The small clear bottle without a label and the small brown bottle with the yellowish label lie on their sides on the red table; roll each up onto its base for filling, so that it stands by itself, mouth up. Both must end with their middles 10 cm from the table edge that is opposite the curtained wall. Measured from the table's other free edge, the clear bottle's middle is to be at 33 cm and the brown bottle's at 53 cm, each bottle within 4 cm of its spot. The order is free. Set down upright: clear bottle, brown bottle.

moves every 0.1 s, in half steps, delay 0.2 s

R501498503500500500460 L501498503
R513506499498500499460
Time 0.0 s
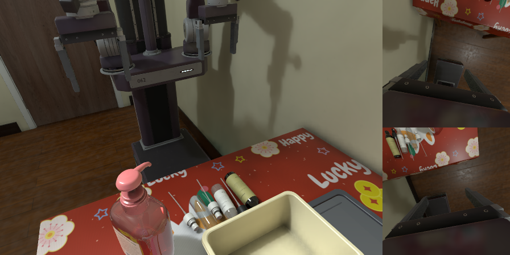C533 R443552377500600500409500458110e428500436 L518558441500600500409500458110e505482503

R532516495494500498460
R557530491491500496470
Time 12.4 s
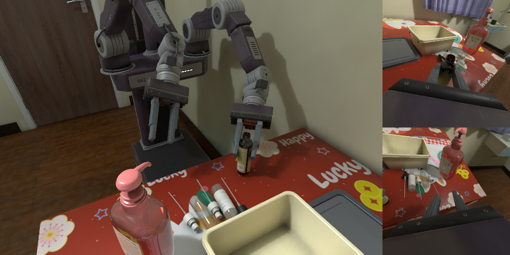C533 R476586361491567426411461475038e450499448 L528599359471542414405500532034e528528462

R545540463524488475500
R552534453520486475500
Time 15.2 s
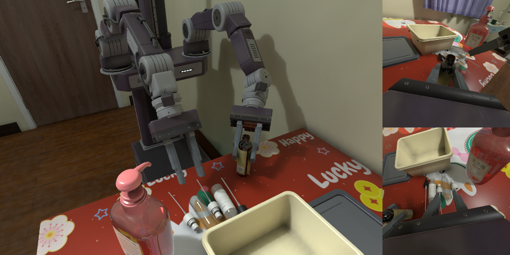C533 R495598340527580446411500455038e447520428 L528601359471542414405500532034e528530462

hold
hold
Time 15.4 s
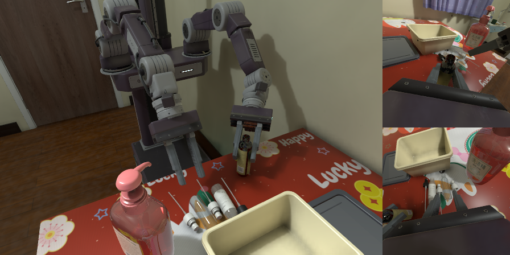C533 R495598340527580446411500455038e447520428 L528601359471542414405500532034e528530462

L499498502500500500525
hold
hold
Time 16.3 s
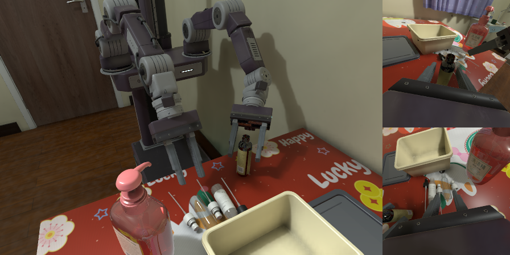C533 R495598340527580446411500455038e447520429 L528600361471542414405500532059e528529462

L524444575
L524438575
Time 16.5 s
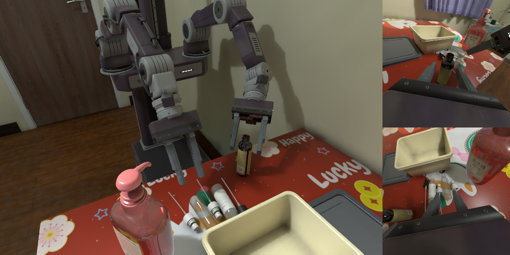C533 R495598340527580446411500455038e447520429 L530597366472542414405500531059e529524464

L519444561
L513458545
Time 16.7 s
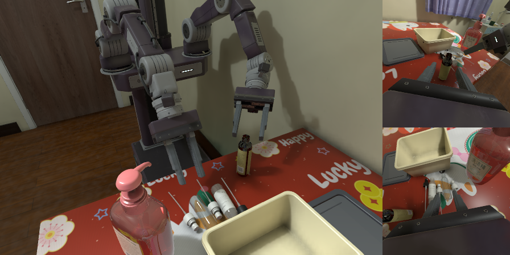C533 R495598340527580446411500455038e447520429 L533591374472542414405500531059e530517469

L506476523
L500490510
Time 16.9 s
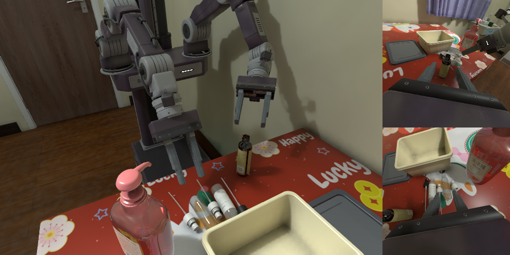C533 R495598340527580446411500455038e447520429 L535585380472542414405500531059e531510474

hold
L499498502
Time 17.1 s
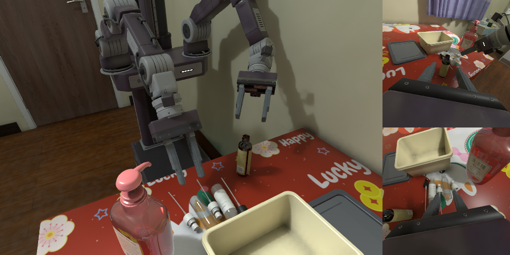C533 R495598340527580446411500455038e447520428 L535584382472542414405500531059e531507476

hold
R499502497
R501514491
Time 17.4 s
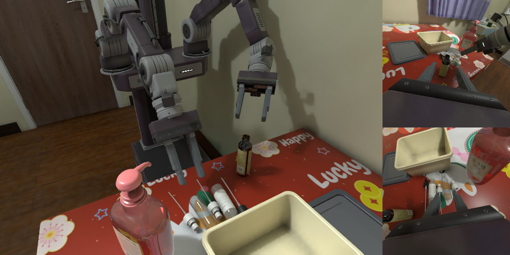C533 R495598340527580446411500455038e447520428 L535584382471542414405500532059e531507477

R503528485
R505540482500498500500
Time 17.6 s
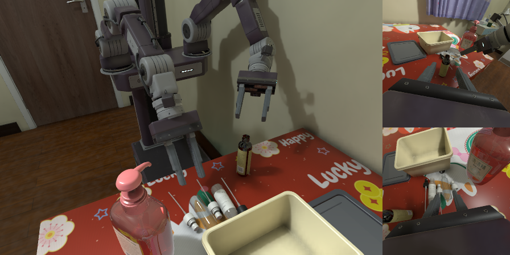C533 R495599339527580446411500455038e447521428 L535583382471542414405500532059e531507477

R504546483
R501546491
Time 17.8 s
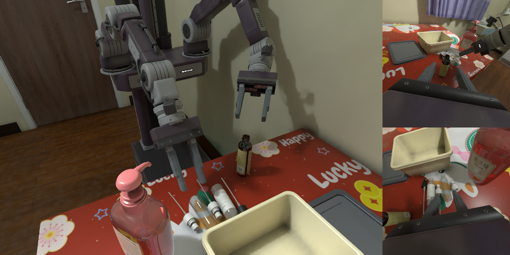C533 R496601338527580446411500455038e448525427 L535584382471542414405500532059e531507477

R500540500
R499530502
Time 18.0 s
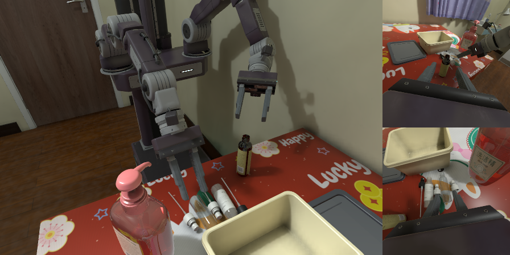C533 R496608336527580447411500454038e448530425 L535584382471542414405500532059e531507477

R498520503500500500488
R499508502
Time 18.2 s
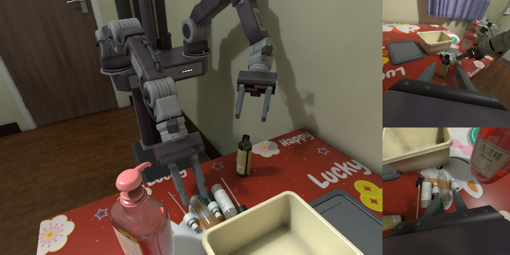C533 R496612336527580447411500454038e449533424 L535584382471542414405500532059e531507477

R499502502
hold
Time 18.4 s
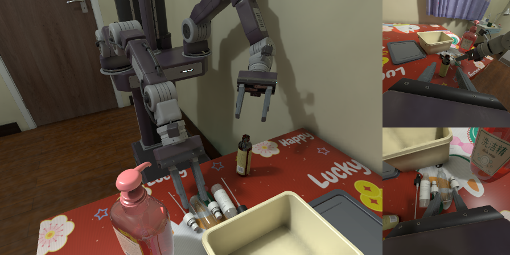C533 R496614336527580447411500455038e449535424 L535584382471542414405500532059e531507477

hold
hold
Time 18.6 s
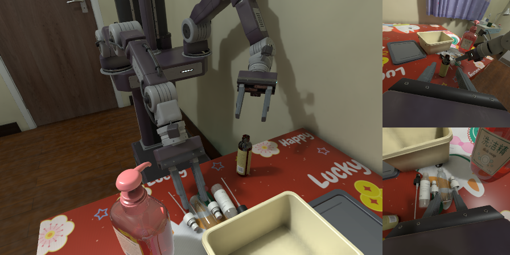C533 R496614336527580447411500455038e449535424 L535584382471542414405500532059e531507477

hold
hold
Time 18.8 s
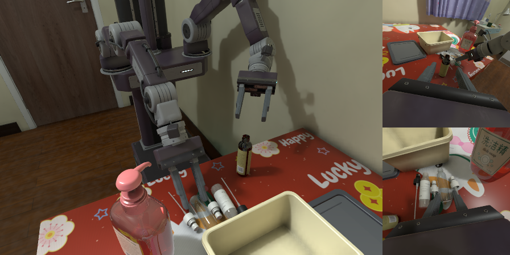C533 R496614336527580447411500454030e449535424 L535584382471542414405500532059e531507477

hold
R497478508498498499495
R498458513499496497500 L499496502500500500495
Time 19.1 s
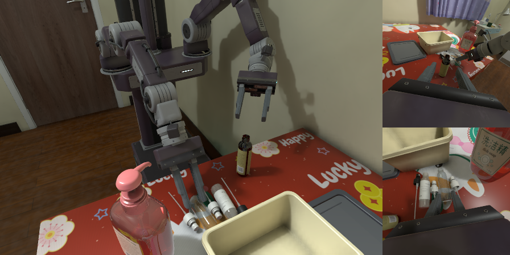C533 R496614336527580447411500454030e449535424 L535584382471542414405500532059e531507477

R498446520500488493500 L494486501503500507500
R497450525500480490500 L491478499507498515500
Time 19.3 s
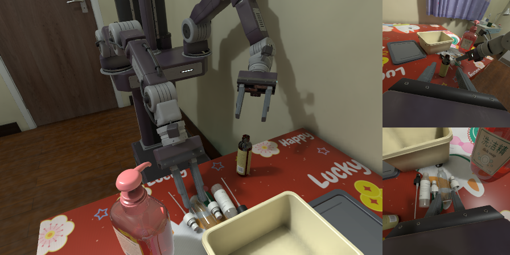C533 R496613336528580446411500454030e449533424 L535584382471542414405500532059e531507477

R497456525499478487500 L483472493513496523500
R499462523499478487500 L474470489516496530500
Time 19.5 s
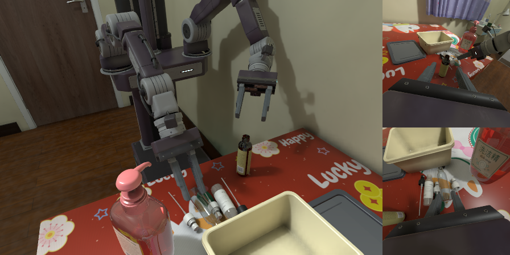C533 R496608338531579447413502451030e447527425 L535583382471543414405498532058e531507477

R499466523499478487500 L469474486518494534500
R496466527497476486500 L469480486517494536500
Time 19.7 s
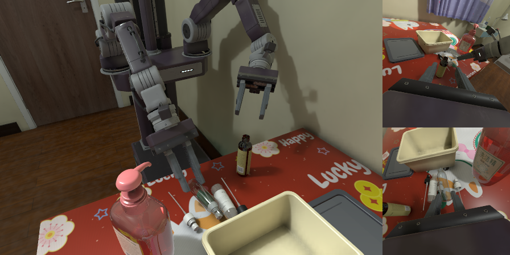C533 R496603340538577450417505444030e444522426 L534580381468544416405489530054e530506477

R499464533497472483500 L470484487517494536500
R498460538498468482500 L472486488517496536500
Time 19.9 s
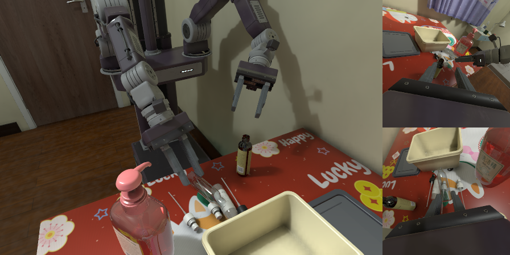C533 R496600343546575452422508438030e441518427 L530577379464545418407476527054e529505477

R497458539499466480500 L470486487518496534500
R496460541498466479500 L470488487518496534500
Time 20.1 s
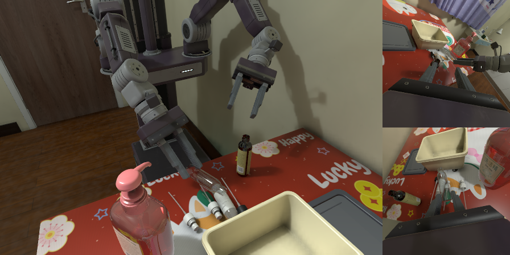C533 R496596346554572456429512431030e438515427 L527576378460545420410462523054e529506476

R497460544498466479500 L470488487517494536500
R496462548498466479500 L471490485517494536500
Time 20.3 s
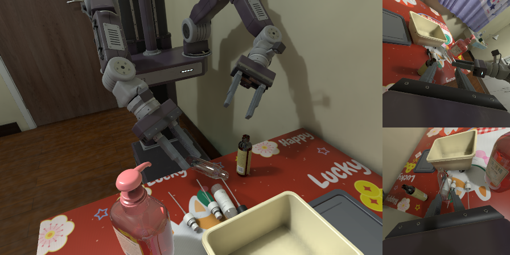C533 R495592350563568463438516423030e434513427 L524575376456545422416450519054e528507475

R494460552498468482500 L470490484515494535500
R493462553498470482500 L470492484516494533500
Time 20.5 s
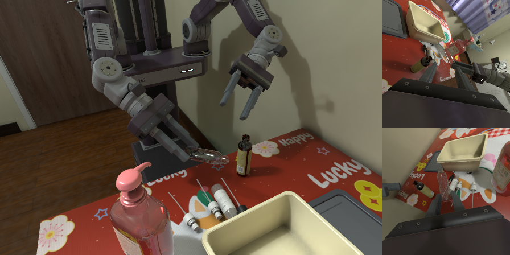C533 R495589353570564468446518418030e431512427 L522574375453545424420441515054e528509473

R493468546499476487500 L468492483517496536500
R495478535500482493500 L468494480517496536500
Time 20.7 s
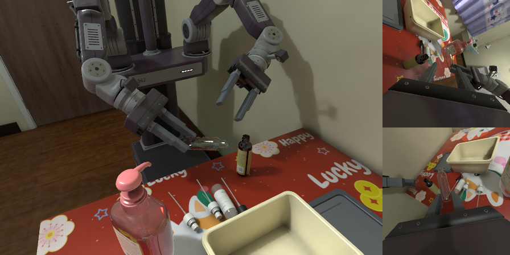C533 R494585358578558476457521412030e428511427 L519573373449543426428431509054e528511472

R496490519501490496500 L467498477516494533500
R499496509 L467500475514494529500
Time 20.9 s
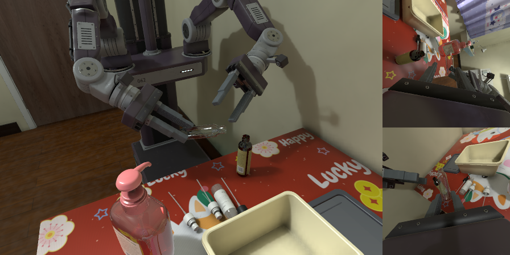C533 R494580364584552484469522408030e426510427 L515572371444540428440420502054e528513470

L470502477508496520500
R501498503 L475504480503498509500
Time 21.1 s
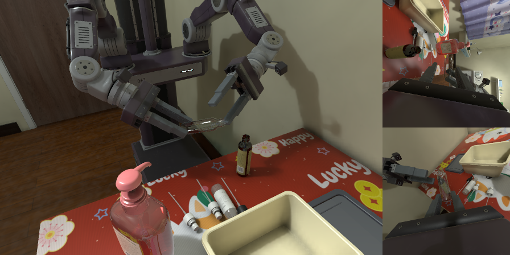C533 R493579366585551488473523406030e425510427 L511572368441538429450413495054e528516468

L488502489501500503500
L495500497
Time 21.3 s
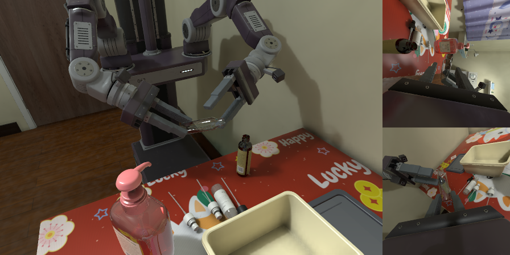C533 R493579366585551488473523406030e425510427 L509572366439536430457410492054e527519466

hold
hold
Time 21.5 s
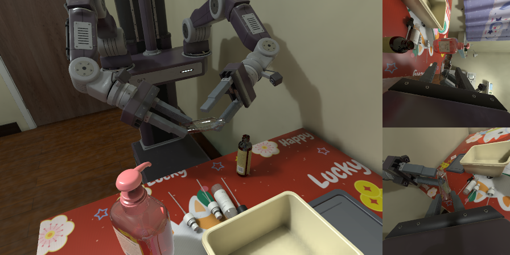C533 R493579366585551488473523406030e425510427 L506573363438535430459409491054e526521464

hold
L484506484500498500492
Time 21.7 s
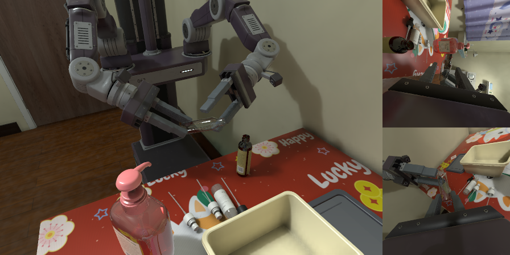C533 R493579366585551488473523406030e425510427 L506573363438535430459409491054e526521464

L471514468
L472514471
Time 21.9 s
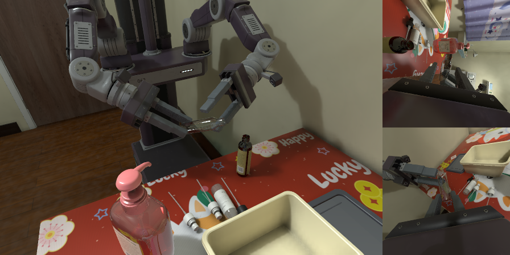C533 R493579366585551488473523406030e425510427 L506573363438535430459409491054e526521464

L484508484497500501500
L493502495
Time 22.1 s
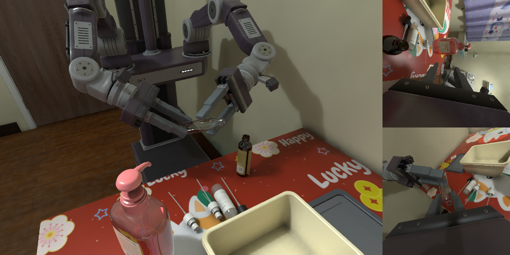C533 R493579366585551488473523406030e425510427 L502575359438535430459409490046e524524462

hold
hold
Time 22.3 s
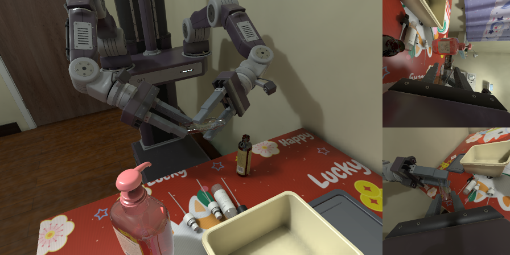C533 R493579366585551488473523406030e425510427 L501576358438535429459409491046e523526461

L501498503500500500479
hold
hold
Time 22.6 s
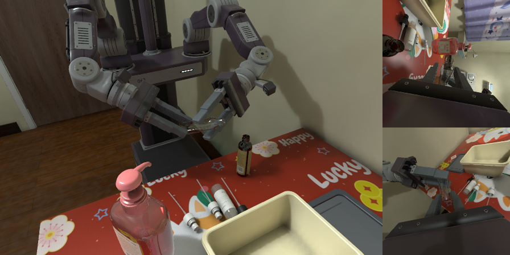C533 R493579366585551488473523406030e425510427 L501576358438534429459409492046e523527461

hold
R499498502500500500522 L499498502
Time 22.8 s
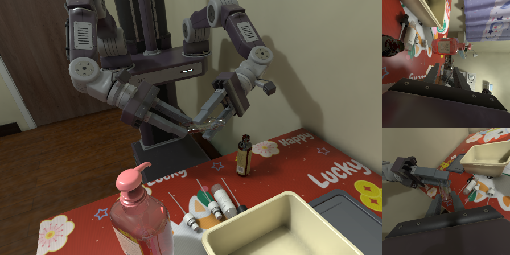C533 R493579366585551488473523406030e425510427 L501576358438534429459409492041e523527461

L499498502500500500495
hold
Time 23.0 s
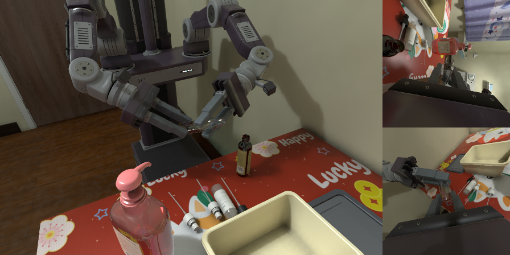C533 R493579366585551488473523406030e425510427 L501576358438534429459409491030e523527461

hold
R498496503
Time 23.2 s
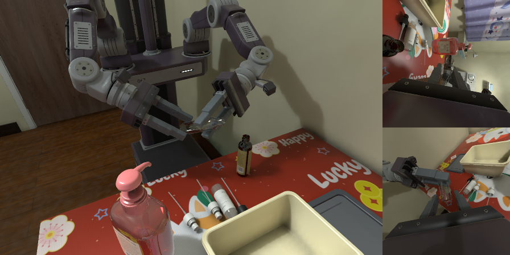C533 R493579366585551488473523406052e425510427 L501576357438534429459409491030e523527461

R485490504
R471480507 L499498502498500499500
R463476508 L501500496496500492500
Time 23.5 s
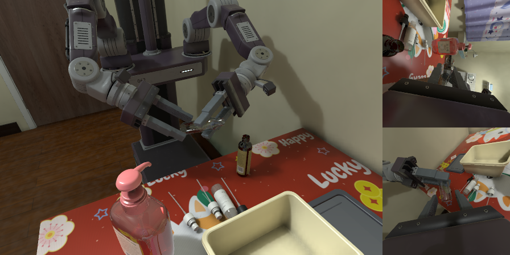C533 R493579366585551488473523406052e425510427 L501576357438534429459409491030e523527461

R461476507 L499504487493502485500
R462482498500502500500 L492510480489504478500
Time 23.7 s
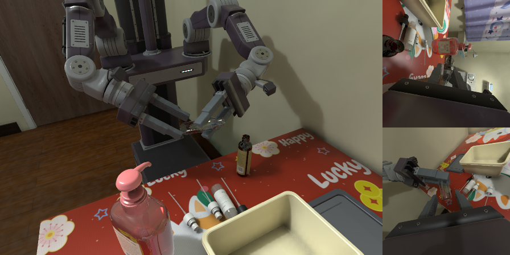C533 R490577366585551488473523406052e424508428 L501576357438534429459409492030e523527461

R461490490500506500500 L486516478485506473500
R446496480500512500500 L483518479483506469500
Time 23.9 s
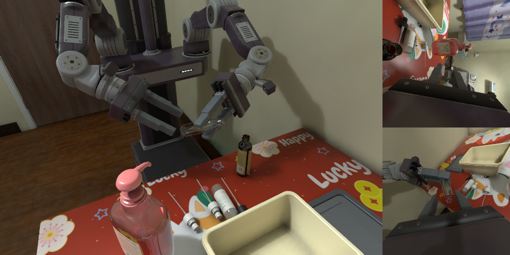C533 R487576367585551488473523406052e421506429 L501576356439535429456410493030e523528460

R433498471500516500500 L482518483481506468500
R428500467500518500500 L483516486482504466500
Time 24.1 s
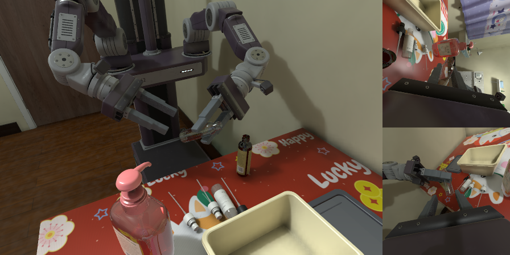C533 R483574366585551487472523407052e419506429 L500578354441537428448415498030e521530459

R434500469499518502500 L483516486484504467500
R451500476499512502500 L485516487484506467500
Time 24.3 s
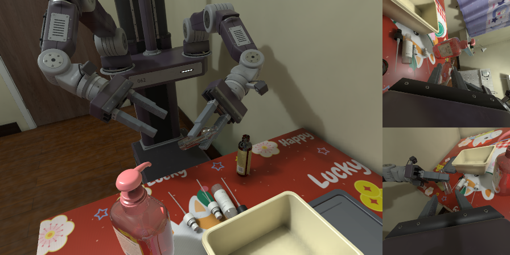C533 R477574363584551483467523408052e416505430 L498580352443539428439421505030e519530458

R470500484500506500500 L486518488483506469500
R487500494 L488518489481506468500
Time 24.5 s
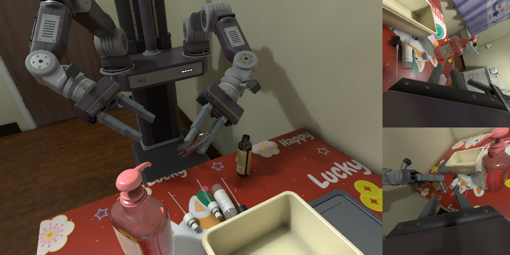C533 R469574360583551477461523411052e413505430 L496582350447541426430430511030e517530458

L485518490481506468500
L485516490483506469500
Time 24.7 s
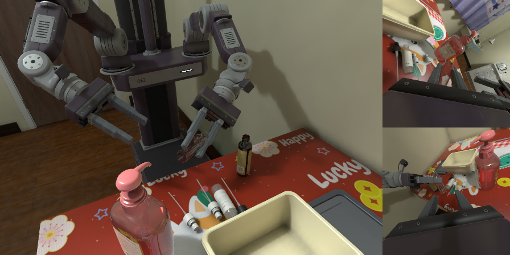C533 R464574357582551474458523412052e411506429 L494585348451543424421442518030e515530457

L485518490483504469500
R501498503 L486520488484504467500
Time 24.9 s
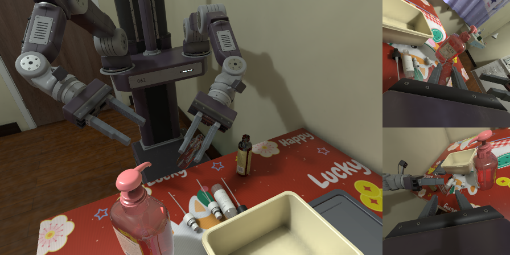C533 R463574356582551474458523412052e411506429 L493586347454544423416451523030e513531457

L486522488484506467500
L486524488481506468500
